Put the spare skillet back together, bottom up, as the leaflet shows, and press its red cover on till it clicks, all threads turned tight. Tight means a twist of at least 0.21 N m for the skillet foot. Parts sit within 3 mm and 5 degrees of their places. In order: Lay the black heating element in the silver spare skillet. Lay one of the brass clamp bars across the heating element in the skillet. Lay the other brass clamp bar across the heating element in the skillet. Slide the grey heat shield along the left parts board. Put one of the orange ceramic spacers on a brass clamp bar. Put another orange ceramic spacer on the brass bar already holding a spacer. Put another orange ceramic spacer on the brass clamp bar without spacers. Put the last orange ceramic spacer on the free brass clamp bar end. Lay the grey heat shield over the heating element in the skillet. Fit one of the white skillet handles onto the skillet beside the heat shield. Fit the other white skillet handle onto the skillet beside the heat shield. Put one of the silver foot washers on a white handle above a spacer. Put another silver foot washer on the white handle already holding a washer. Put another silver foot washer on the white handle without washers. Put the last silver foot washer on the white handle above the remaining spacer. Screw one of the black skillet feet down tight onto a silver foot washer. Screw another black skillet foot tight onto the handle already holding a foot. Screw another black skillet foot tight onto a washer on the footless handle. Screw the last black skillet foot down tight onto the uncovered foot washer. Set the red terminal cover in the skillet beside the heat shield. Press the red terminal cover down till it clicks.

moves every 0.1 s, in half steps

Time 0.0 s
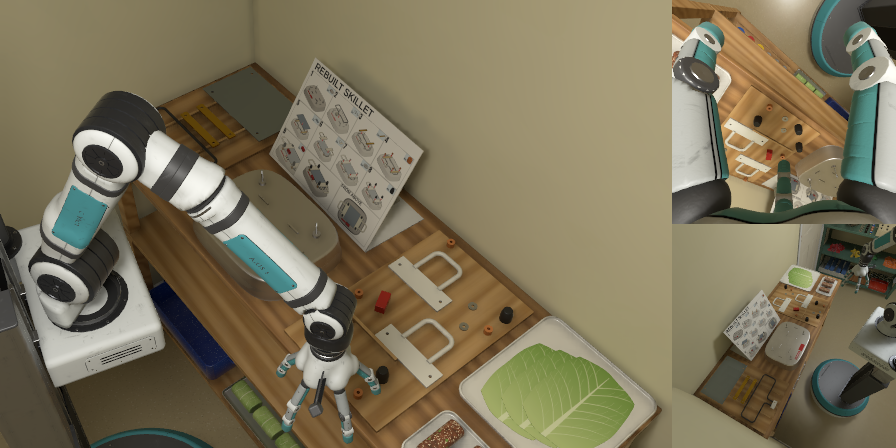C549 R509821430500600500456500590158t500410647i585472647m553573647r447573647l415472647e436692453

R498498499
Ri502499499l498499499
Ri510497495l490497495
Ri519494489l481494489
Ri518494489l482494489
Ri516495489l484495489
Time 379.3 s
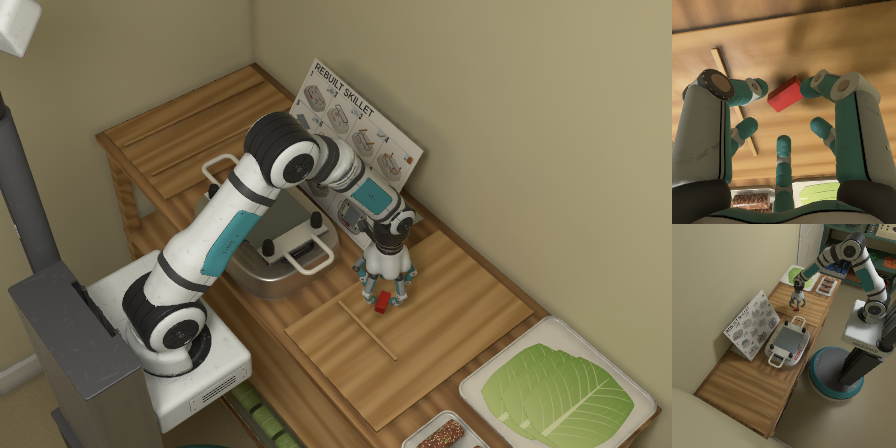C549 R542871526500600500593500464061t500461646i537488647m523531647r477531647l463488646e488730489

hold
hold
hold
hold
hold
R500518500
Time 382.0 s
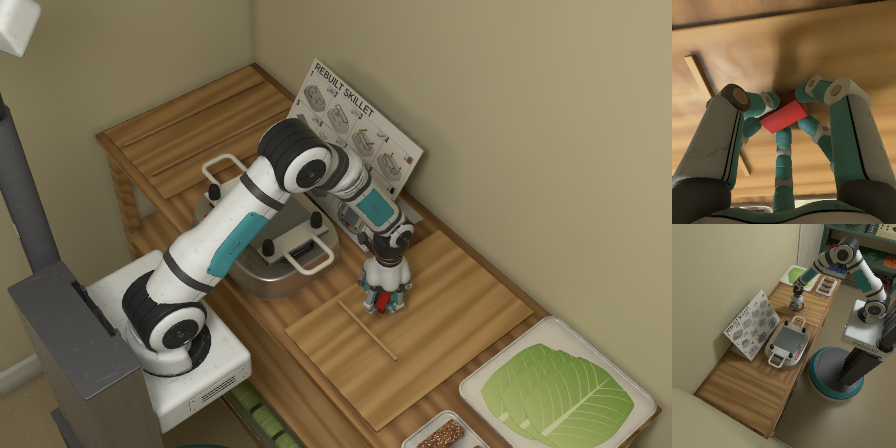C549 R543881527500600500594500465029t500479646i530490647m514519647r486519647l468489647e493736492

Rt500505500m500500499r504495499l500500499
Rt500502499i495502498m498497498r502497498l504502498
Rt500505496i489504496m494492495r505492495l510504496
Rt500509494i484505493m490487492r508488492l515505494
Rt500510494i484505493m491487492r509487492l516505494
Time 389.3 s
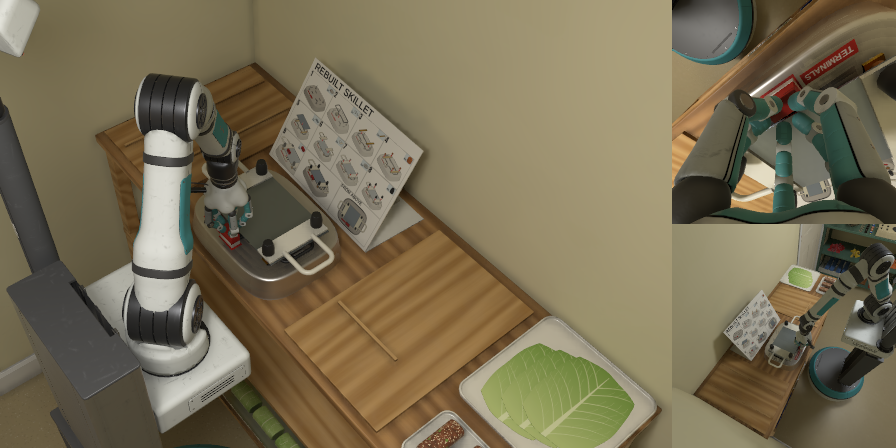C549 R452861562500600501577499564016t500485647i519494647m510513647r490513647l478493647e444718498

Rt500505500i494501500m497496500r503496500l505501500
Rt500505500m497495500r503495500l505502500
Ri494502500m497496500l505502500
Ri494502500l506502500
Ri495502499l506502500
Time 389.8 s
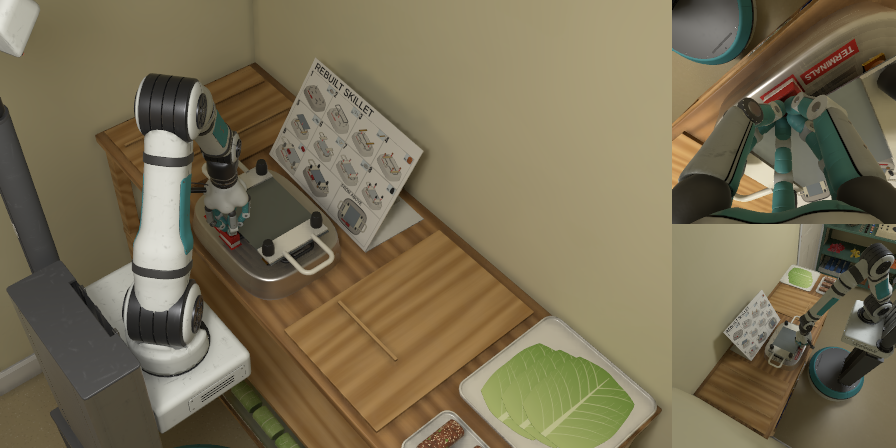C549 R452861562500600501577499564005t500490647i513496648m507509648r493508647l485495647e444718498

Rl506502499
Rl505502499
hold
hold
R499504497
R499510497
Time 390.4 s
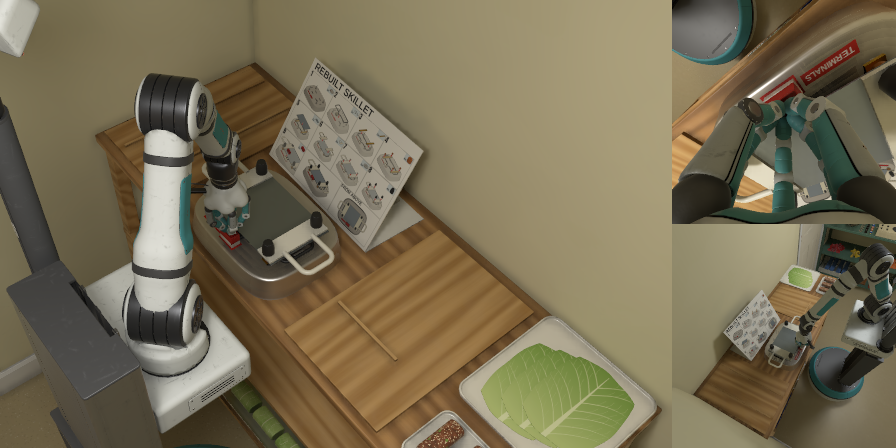C549 R452862562500600501577499564005t500490647i512496648m507509648r493509648l487496648e444718499

R499512497
R501512498
R501516498l504501499
R501522498i496501499
R499528497m499499499l505502499
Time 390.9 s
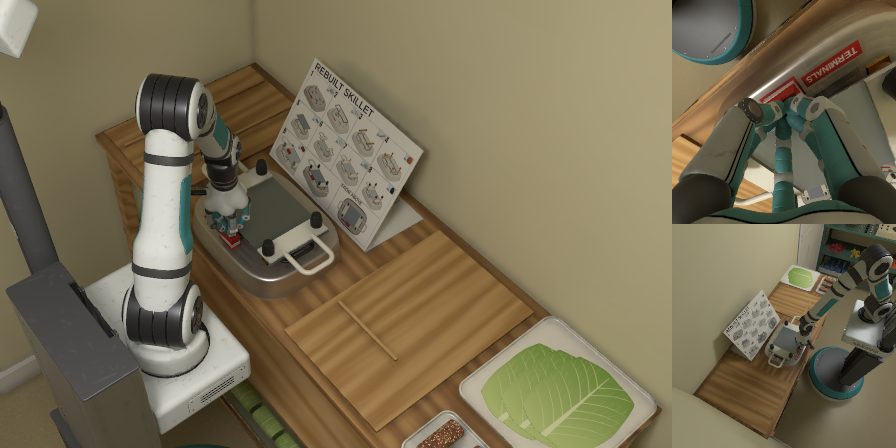C549 R452863562500600501577499563005t500490647i512496648m507509647r493508647l488496648e444719500

R501530498i495502498l505502498
R501532498i495502498r502499499l506502498
Ri494502498
Rl507503498
Ri493502497l508503497
R501530498r502498498
R501520498i492502497r502499499l509503497
R501506498t500498500i494502497m500500499r500500499l507502497
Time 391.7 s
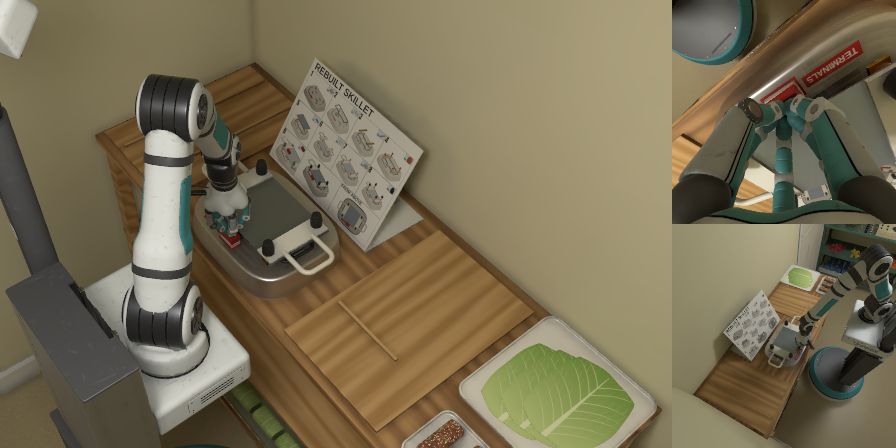C549 R452863562500600501577499563005t500490647i511497647m507509647r494509647l488496647e444719500

R500484500500500500500t500495500i498500497m502503499r498503500l503501497
R498460496t500491500i504498498m504505499r496506499l499499497
R484430481t500489500i509497499m505507500r494508500l492497499
R465416465t500488500i512496500m507509500r493509500l487496500
R447422452t500489500i514496501m507510500r492510500l485495501
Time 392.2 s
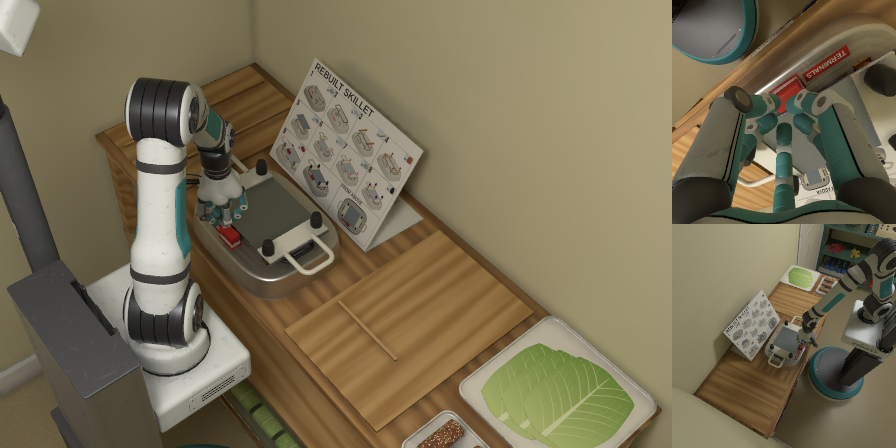C549 R448850559500600501577499564025t500479647i518494646m512516647r488516646l484494646e441713488

R440438445t500489500i513496501m507510500r492510500l486496501
R445460451t500489500i513496501m507510500r493510500l487496501
R457480463t500488500i512496500m507510500r493510500l487496500
R477494479t500488500i512496500m507510500r493510500l488496500
R495498492t500488500i512496500m507510500r493510500l488496500
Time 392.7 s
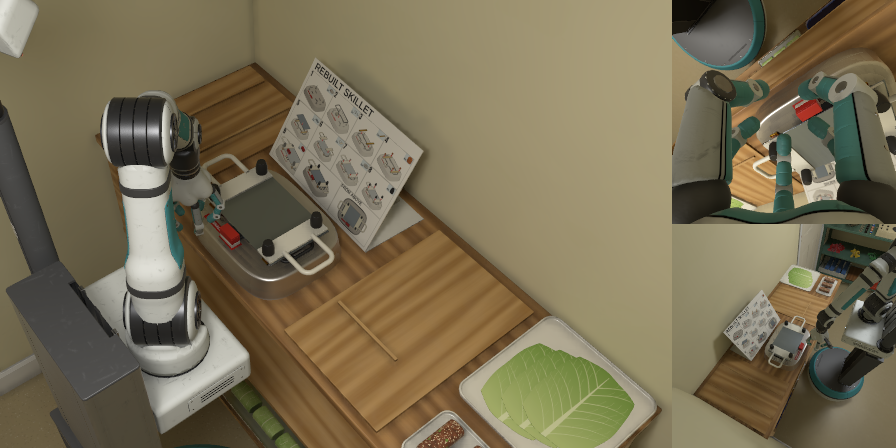C549 R435840548501600501577499563060t500461647i536488646m522530646r478530646l464488646e437708473

Rt500489500i512496500m507510500r493510500l488496500
Rt500489500i511496500m507510500r493509500l489496500
Rt500493500
Rr497504500
hold
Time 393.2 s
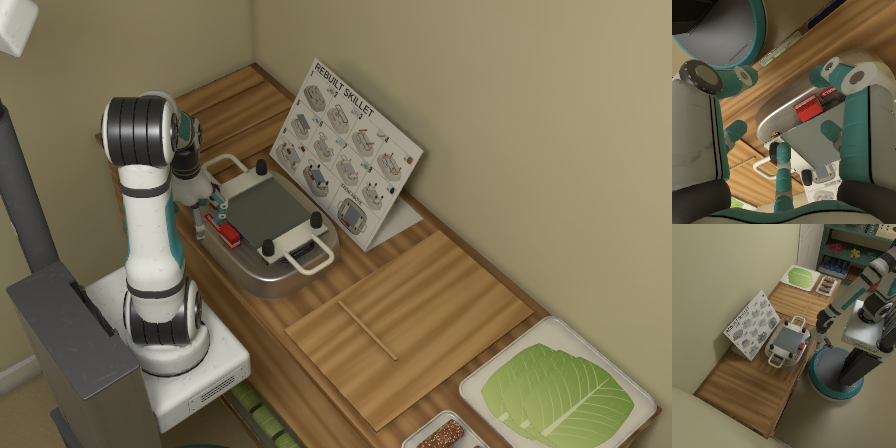C549 R435840548500600501577499563088t500447647i550484647m531542646r469542646l451484646e437708473

Ri501500500l499500500
hold
hold
hold
hold
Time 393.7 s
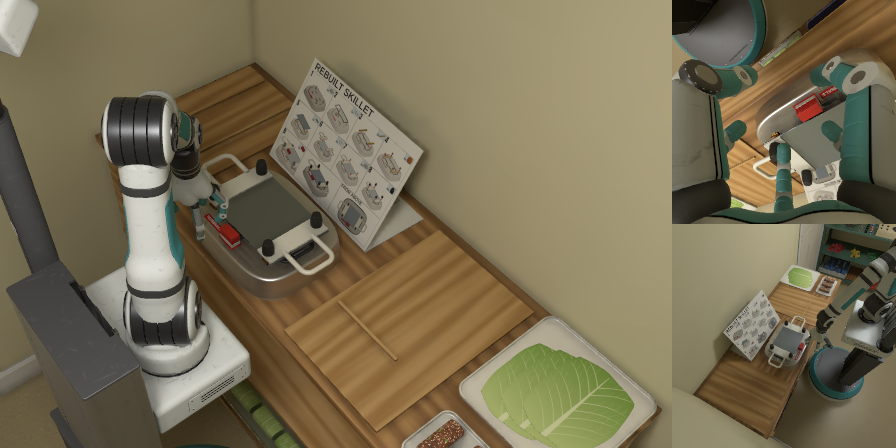C549 R435840548500600501577500563090t500447647i550484647m531543646r469543646l450484646e437708473

hold
hold
hold
hold
hold
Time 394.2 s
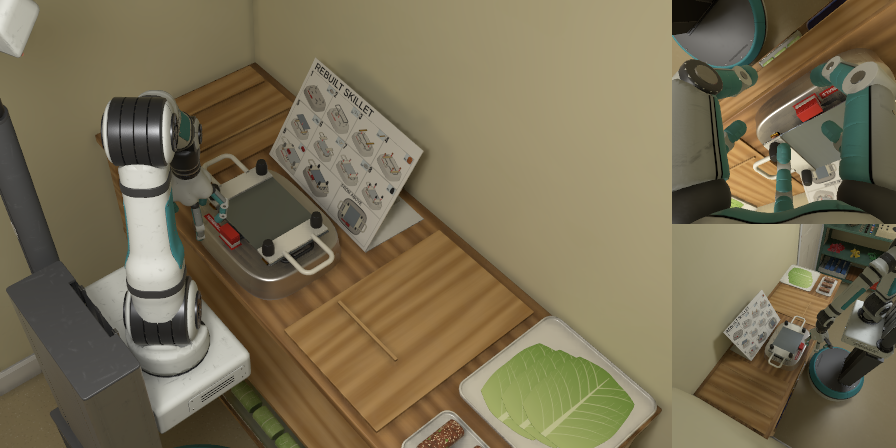C549 R435840548500600501577500563090t500447647i550484647m531543646r469543646l450484646e437708473

done
